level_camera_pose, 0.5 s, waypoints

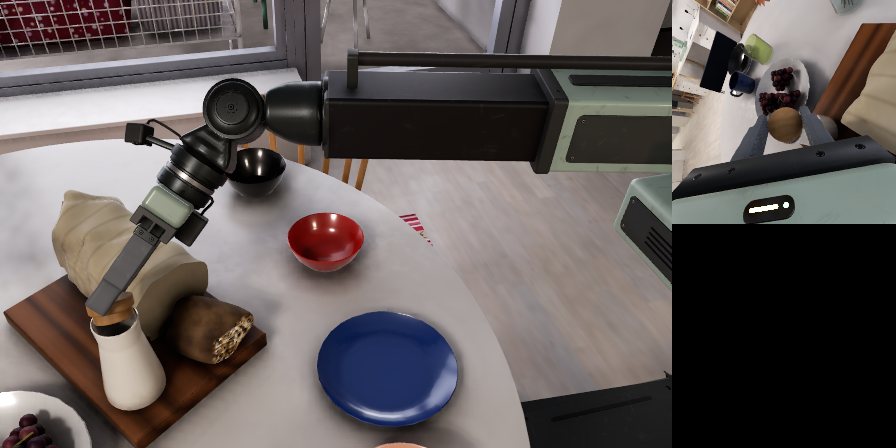R -258 515 486, -58 64 -51, -13 55 83, 50. Camera 696, 0 64 77, 100 -1 0
R435629371442564449487555583050

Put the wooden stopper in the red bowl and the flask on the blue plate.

R436625372435558451488556582040
